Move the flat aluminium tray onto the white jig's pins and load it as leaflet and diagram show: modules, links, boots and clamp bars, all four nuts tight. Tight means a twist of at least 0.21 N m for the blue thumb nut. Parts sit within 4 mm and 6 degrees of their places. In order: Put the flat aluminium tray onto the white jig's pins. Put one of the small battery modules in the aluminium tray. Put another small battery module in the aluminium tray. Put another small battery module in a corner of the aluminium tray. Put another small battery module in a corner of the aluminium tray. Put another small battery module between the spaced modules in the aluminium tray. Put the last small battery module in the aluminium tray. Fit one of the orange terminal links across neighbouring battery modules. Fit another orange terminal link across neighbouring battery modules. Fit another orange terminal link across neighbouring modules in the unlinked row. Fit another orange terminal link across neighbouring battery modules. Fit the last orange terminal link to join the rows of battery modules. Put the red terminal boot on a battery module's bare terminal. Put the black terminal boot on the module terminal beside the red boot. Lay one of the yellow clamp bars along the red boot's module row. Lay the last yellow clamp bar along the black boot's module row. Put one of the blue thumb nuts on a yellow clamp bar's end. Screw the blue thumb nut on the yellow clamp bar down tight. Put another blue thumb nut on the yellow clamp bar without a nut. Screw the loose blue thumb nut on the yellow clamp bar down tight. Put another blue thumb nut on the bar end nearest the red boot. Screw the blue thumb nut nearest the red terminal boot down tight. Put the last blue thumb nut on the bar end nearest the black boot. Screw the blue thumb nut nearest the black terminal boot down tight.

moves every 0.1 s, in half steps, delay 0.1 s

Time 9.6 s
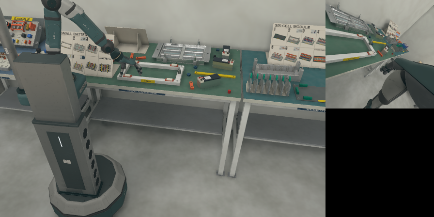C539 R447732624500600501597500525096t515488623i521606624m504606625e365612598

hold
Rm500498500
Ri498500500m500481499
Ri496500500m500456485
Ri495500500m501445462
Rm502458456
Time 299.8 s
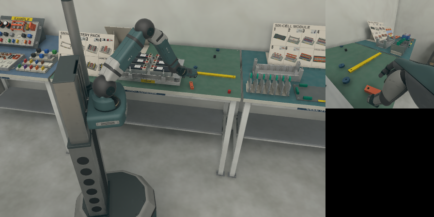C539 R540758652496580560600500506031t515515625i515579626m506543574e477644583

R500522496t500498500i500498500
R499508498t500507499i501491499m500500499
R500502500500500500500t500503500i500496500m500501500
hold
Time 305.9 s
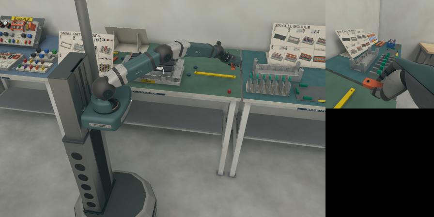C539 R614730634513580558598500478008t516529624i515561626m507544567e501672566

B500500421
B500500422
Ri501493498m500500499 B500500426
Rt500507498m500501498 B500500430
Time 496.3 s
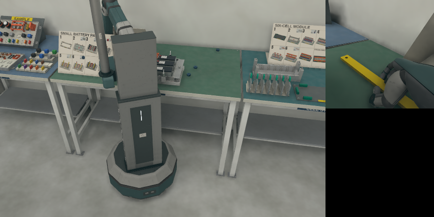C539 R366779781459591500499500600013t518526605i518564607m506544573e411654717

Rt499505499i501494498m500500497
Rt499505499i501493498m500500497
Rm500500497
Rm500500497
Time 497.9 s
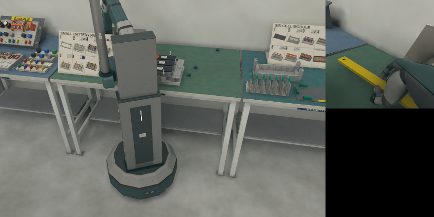C539 R366770781459591500499499600010t518529606i518564608m506545563e413648713

R500434500
R502408499
R500394500
R500388500
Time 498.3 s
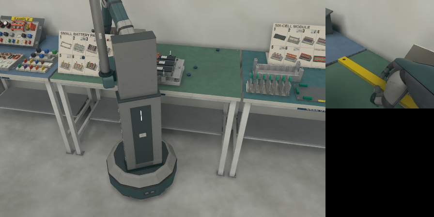C539 R366752781459591500499499600010t518529606i518564608m506545563e417637705

R500388500
R502390499
R511392501500502500500
R540412501500506500500
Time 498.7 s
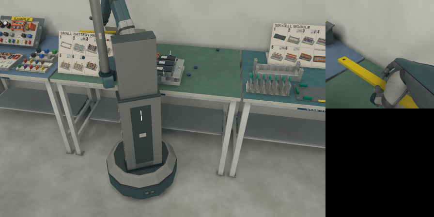C539 R367728781459591501500499600010t518529606i518564608m506545563e424625693

R573436503500512500500
R596466504499516498500
R607490505499518498500
R611500503500520500500
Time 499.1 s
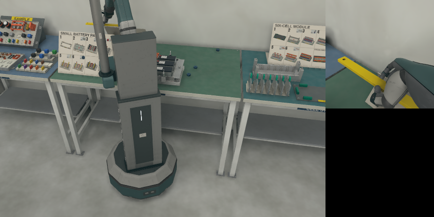C539 R383720782459591505509499600010t518529606i518564608m506545563e431620687

R613500505500522500500
R615500504499522498500
R614502502499522498500
R616502495499522498500
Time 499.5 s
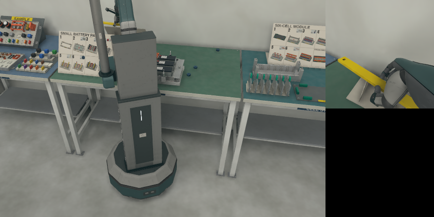C539 R409720783461591512527499596010t518529606i518564608m506545563e440617682

R616502487499524498500
R615500479500524500500
R614500475499524498500
R613500473499524498500
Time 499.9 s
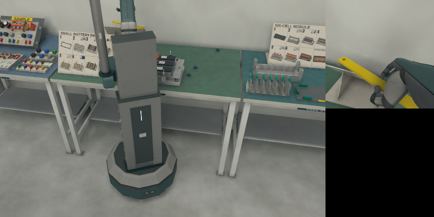C539 R430720779463591518542499591010t518529606i518564608m506545563e444615678

R615500472499524498500
R614502469499526498500
R613502467499526498500
R611502461499526498500
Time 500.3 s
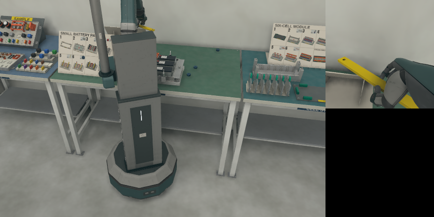C539 R456720773468591525560499580010t518529606i518564608m506545563e450613671

R610500457499526498500
R609500453499526498500
R608500451499528498500
R607502448499528498500
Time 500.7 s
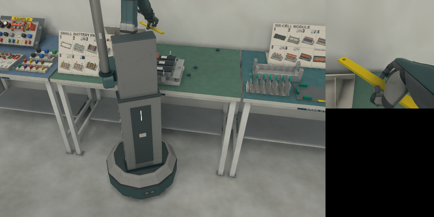C539 R479720763473591530574499567010t518529606i518564608m506545563e452612666

R606500446499528498500
R605500442499528498500
R602502439499528498500
R601502437499528498500
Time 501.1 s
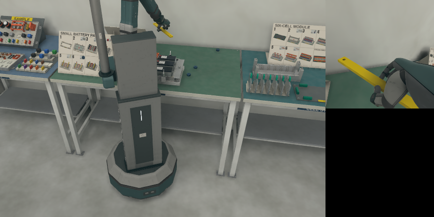C539 R500720752480592535586499550010t518529606i518564608m506545563e453612662

R601500435499528498500
R597500432498530501500
R596500428498530501500
R593500425499528498500
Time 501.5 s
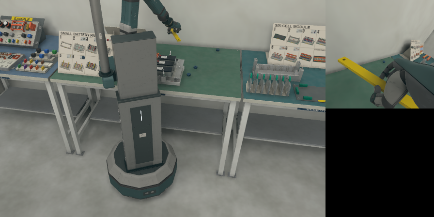C539 R520720738488592538595500531010t518529606i518564608m506545563e456612661

R590500422499528498500
R585500415499528498500
R582500412499528498500
R579502413497526499500
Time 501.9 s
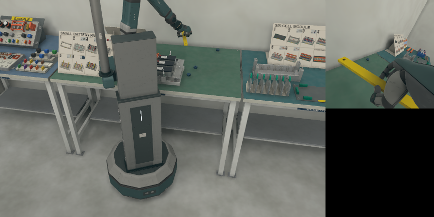C539 R538720722496592540599499510010t518529606i518564608m506545563e458612659

R573502417497524499500t501503498i502491496
R561500431499520498500
R546500447499516498500
R525500468
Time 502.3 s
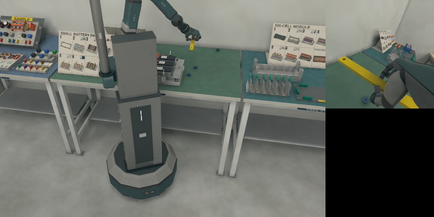C539 R550720708503592540600499496010t518529607i518563608m506545563e462613658

R510500486
hold
hold
hold
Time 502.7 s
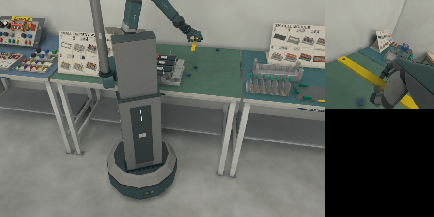C539 R551720707503592539600499494010t518529607i518563608m506545563e462613658

hold
hold
R499500498
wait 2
R500498500
hold
B498500502
B491500505
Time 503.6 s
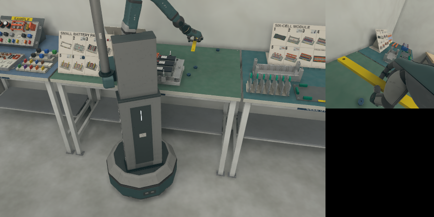C539 R551720707503592539600499494010t518529607i518563608m506545563e462613658

R501498497 B481500510
B471500515
B463499520
B455499525
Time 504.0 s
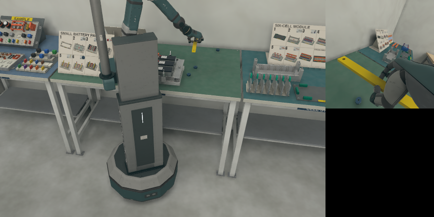C539 R552720700502592539600499498010t518529607i518563608m506545563e465613647

B447499527
B441498529
R500498498 B437498533
B434498533
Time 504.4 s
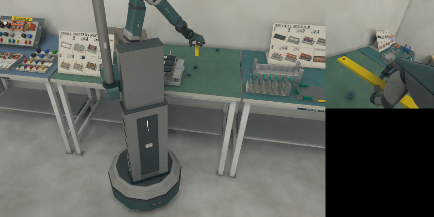C539 R553720688499592539600499505010t518529607i518563608m506545563e469613631

B432498533
B432498534
R500500500 B433498534
B436498532
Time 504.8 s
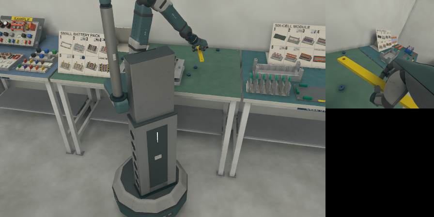C539 R557720669495592539599499517010t518529607i518563608m506545563e482613599

B441498529
B447498526
B453499523
B461499518
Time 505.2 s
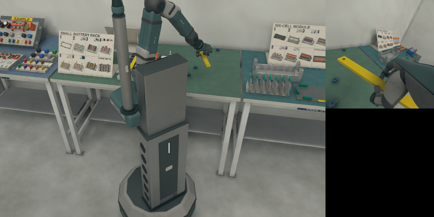C539 R561720656492592538597499525010t518529607i518563608m506545563e490613583

R502498500 B471499515
B480499510
R498500502 B490500504
B500500501
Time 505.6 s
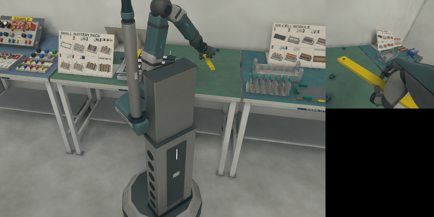C539 R564720648490592538596499529010t518529607i518563608m506545563e496613572

B509500505
B518500512
B527500518
B535500523
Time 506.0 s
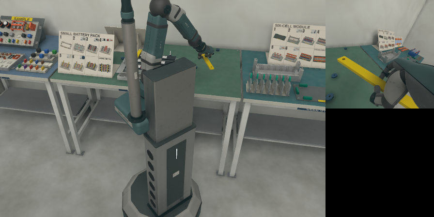C539 R559720653489592538595499531010t518529607i518563608m506545563e492613577

B542501529
R498498502 B549501534
B555502535
B560502538
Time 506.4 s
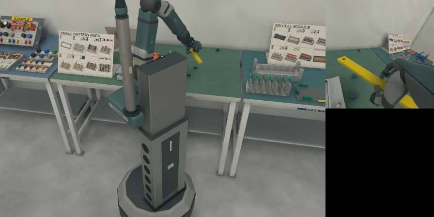C539 R541720670486592537592499538010t518529607i518563608m506545563e481613589

B564502540
B567502541
B569503544
B570503545
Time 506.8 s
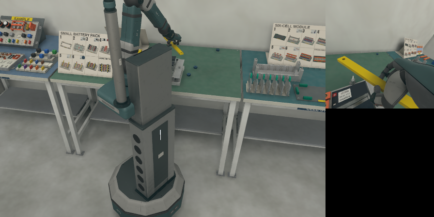C539 R504720700481592535586499550010t518529607i518563608m506545563e452613613

B570503543
B568503542
B565503540
B562502537
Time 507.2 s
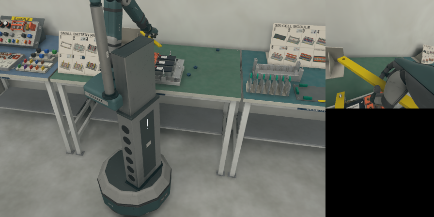C539 R464720724477592532579499562010t518529607i518563608m506545563e425613630

B557502534
B550502532
B544502528
B537501522
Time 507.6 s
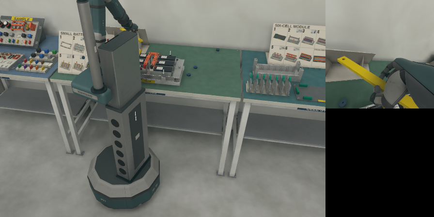C539 R434720737474592529573499569010t518529607i518563608m506545563e408613639

B529501516
R503500499 B520501512
B511501507
B504500500
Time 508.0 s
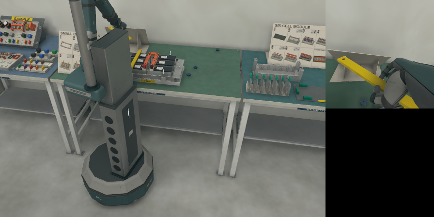C539 R415720744473592528568499573010t518529607i518563608m506545563e394613645

B500500492
B500500482
B500500471
R500498500499502502500 B500500461
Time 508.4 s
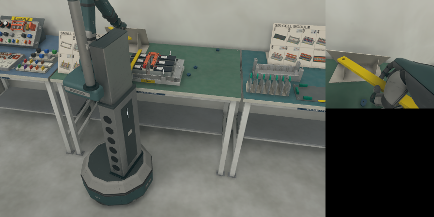C539 R419720744473592529571499570010t518529607i518563608m506545563e395613645

B500500452
R503498499 B500500444
B500500437
B500500431
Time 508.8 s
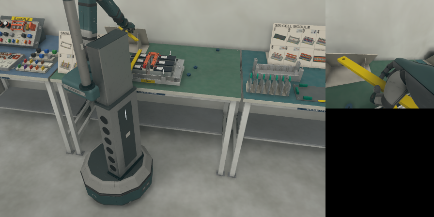C539 R438720740478592532582499558010t518529607i518563608m506545563e399613646

B500500426
B500500422
B500500421
B500500422
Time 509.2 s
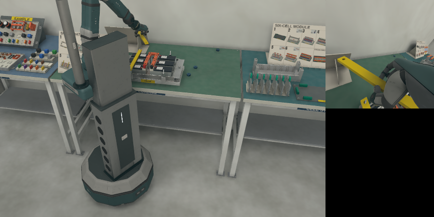C539 R460720730485592536591499541010t518529607i518563608m506545563e403613647

R502498498 B500500423
B500500426
B500500429
B500500435
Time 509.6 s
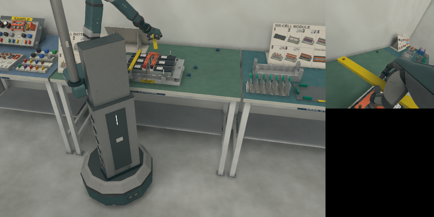C539 R484720714493592539598499518010t518529607i518563608m506545563e409613646

B500500442
R498500500 B500500451
B500500460
B500500469
